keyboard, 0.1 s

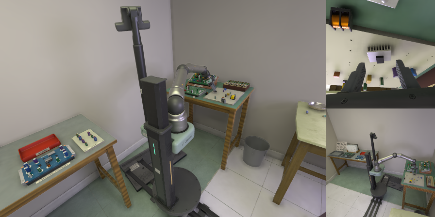R 477 563 1393, 51 84 -19, 35 0 94, 54. Base. Camera 607, -4 47 88, 100 8 0

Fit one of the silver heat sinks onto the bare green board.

> d1 f2
